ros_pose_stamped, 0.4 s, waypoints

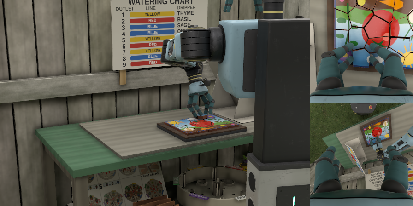R 442 -37 504, 0 0 -100, 0 100 0, 112, tips 19 -66 131, 19 66 131, -19 66 131, -19 -66 131. L 529 97 65, -36 -15 -92, -41 91 1, 34, tips 19 26 131, 19 -25 131, -19 -27 132, -19 27 131. Base. Camera -1264 549 545, 96 -13 -23, -14 -99 -1
right_pose: {position: {x: 0.4423, y: -0.0371, z: 0.5043}, orientation: {x: 0.000, y: -1.000, z: 0.001, w: 0.001}}
right_gripper: {position: 0.1117}
right_thumb: {thumb_x: 0.0186, thumb_y: -0.0659, thumb_z: 0.1312}
right_index: {index_x: 0.0186, index_y: 0.0657, index_z: 0.1312}
right_middle: {middle_x: -0.0186, middle_y: 0.0657, middle_z: 0.1312}
right_ring: {ring_x: -0.0186, ring_y: -0.0657, ring_z: 0.1312}
left_pose: {position: {x: 0.5285, y: 0.0968, z: 0.0652}, orientation: {x: 0.204, y: -0.958, z: 0.039, w: 0.196}}
left_gripper: {position: 0.0344}
left_thumb: {thumb_x: 0.0186, thumb_y: 0.0255, thumb_z: 0.1312}
left_index: {index_x: 0.0186, index_y: -0.0251, index_z: 0.1313}
left_middle: {middle_x: -0.0186, middle_y: -0.0272, middle_z: 0.1315}
left_ring: {ring_x: -0.0186, ring_y: 0.0275, ring_z: 0.1314}
base: {forward: 0.0000, left: 0.0000, turn_left: 0.000}

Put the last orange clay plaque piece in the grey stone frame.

right_pose: {position: {x: 0.4422, y: -0.0373, z: 0.5043}, orientation: {x: 0.000, y: -1.000, z: 0.001, w: 0.001}}
left_pose: {position: {x: 0.5287, y: 0.0970, z: 0.0604}, orientation: {x: 0.205, y: -0.959, z: 0.037, w: 0.191}}
left_gripper: {position: 0.0352}
left_thumb: {thumb_x: 0.0186, thumb_y: 0.0257, thumb_z: 0.1313}
left_index: {index_x: 0.0186, index_y: -0.0258, index_z: 0.1315}
left_middle: {middle_x: -0.0186, middle_y: -0.0062, middle_z: 0.1255}
left_ring: {ring_x: -0.0186, ring_y: 0.0065, ring_z: 0.1253}
base: {forward: 0.0001, left: -0.0002, turn_left: 0.000}
